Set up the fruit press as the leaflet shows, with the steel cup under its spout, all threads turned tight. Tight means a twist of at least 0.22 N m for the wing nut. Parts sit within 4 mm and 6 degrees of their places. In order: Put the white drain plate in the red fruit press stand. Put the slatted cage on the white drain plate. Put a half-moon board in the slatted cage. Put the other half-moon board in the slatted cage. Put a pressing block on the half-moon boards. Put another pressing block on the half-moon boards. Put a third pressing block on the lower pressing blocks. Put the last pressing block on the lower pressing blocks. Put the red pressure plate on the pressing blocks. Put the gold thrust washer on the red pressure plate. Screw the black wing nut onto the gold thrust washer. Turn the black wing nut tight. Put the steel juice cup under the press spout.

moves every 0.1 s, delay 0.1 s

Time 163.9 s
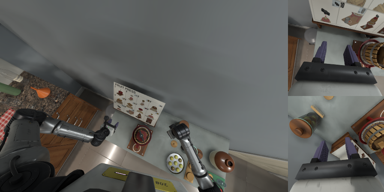C568 R547693254500600500414500449050e578654178 L436698271525577559592500460050e363613263 E511569

R500524500e499522500 L500524500e501524500
R500527500e500523500 L500527500e502526500
R500526500e500522500 L500526500e502525500
R500523500e500522500 L500523499e501523500
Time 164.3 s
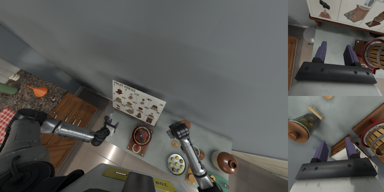C568 R552697254500600500414500448050e583657179 L441702271525577559592500461050e368617262 E511569

R500522500e500522500 L500522500e500522500
R500521500e500522500 L500521500e500522500
R500521500e500522500 L500521500e500522500
R500522500e500522500 L500522500e500522500
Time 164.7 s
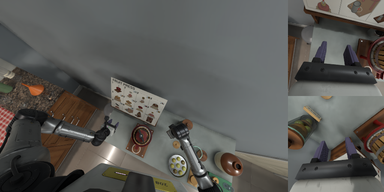C569 R555695253500600500414500449050e585655177 L444700270525577559592500461050e371615261 E511569

R500522500e500522500 L500522500e500523500
R500519500e500522500 L500519500e499521500
R500511500e500518501 L500511500e498515500
L500504500
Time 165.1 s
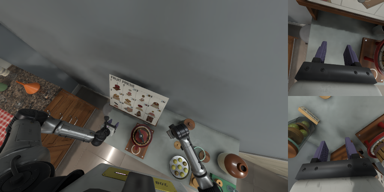C569 R554694253500600500414500448050e585654178 L443699270525577559592500461050e369613261 E511569

hold
hold
hold
R500501500
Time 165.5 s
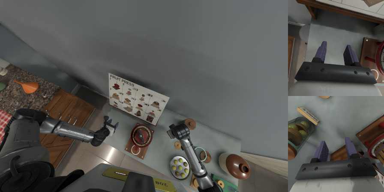C570 R552690251500600500414500449050e583651176 L441695268525577559592500461050e368610260 E511569

R500501500 L501501500501501500540
L504503500503504499540
L508505500505509497540
L512506501507513496540
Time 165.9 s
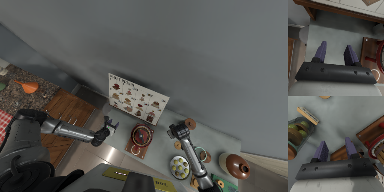C570 R552690251500600500414500449050e583651176 L443696269530574560589500455060e368611260 E511569

L514507501508515495533
L516508500508516494500
L516508499508517494500
L515508499508517494500
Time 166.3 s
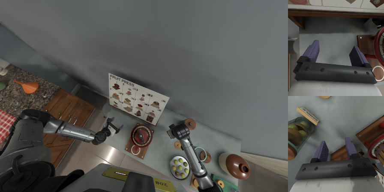C570 R552690251500600500414500449050e583651176 L449699269549564559577500436093e370613260 E511569

L515508500507517493500
L516508499507517492500e509506506
L516508499507517492500e511507508
L516507499506517491500
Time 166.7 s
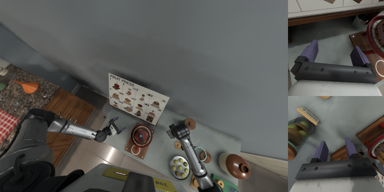C570 R552690251500600500414500449050e583651176 L456703268569552551559500419093e374616262 E511569

L515507499505517491500
L514508498505517491500
L515508498505517491500e516509508
L515507498504517490500e517510509
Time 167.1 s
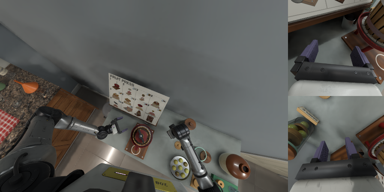C570 R552690251500600500414500449050e583651176 L462706268585538535538500407093e380620265 E511569

L515507497503517490500e520510510
L514508498502517490500e521511509
L514507498502517490500e523512508
L514508497501517490500e524513507
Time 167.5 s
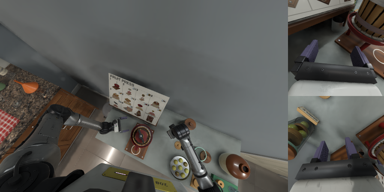C570 R552690251500600500414500449050e583651176 L468709267596524514514500401093e388624269 E511569

L513507497501516491500e525513506
L510506498500513492500
L507504498500510494500
L505503499500507496500
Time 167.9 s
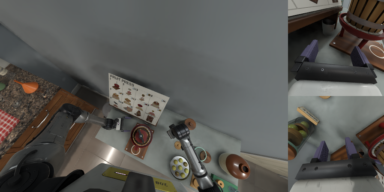C570 R552690251500600500414500449050e583651176 L472711266599513495495500400093e398629271 E511569

L503501500500504498500
L502501500500502499500
hold
hold
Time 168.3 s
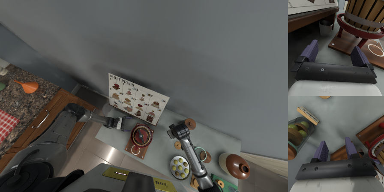C570 R552690251500600500414500449050e583651176 L473712266599510491491500400093e401630272 E511569

L500500499
hold
hold
hold
L509500506500500499500
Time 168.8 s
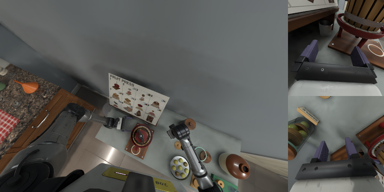C570 R552690251500600500414500449050e583651176 L473712265599510491491500400093e401630272 E511569

L517500512499499498500
L524499516
L525499515500498498500
L524499514500498498500
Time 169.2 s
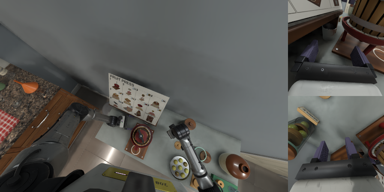C569 R552694253500600500414500449050e583654177 L482715273599508492492500400093e407635276 E511569

L522499512500498498500
L521499510
L520499509500498498500
L519498507501498498500
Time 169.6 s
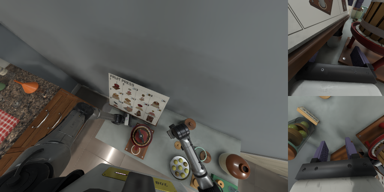C570 R552690251500600500414500449050e583651176 L490711276600505495495500400093e413634274 E511569

L517498505501498498500
L516498504501498499500
L516499504501498499500
L515499503502498499500
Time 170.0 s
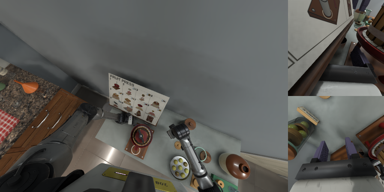C570 R552690251500600500414500449050e583651176 L497710277600503497497501400093e417635274 E511569

L514499502502498499500
L512499501502498499500
L511499500
L511500500502499499500
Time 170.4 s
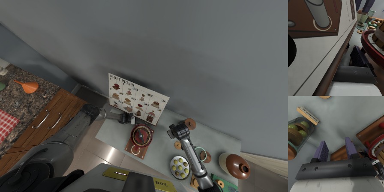C570 R552690251500600500414500449050e583651176 L503710278600502500500504400093e420637273 E511569

L511500500502499499500
L510500499501498499500
L509500500501498499500
hold
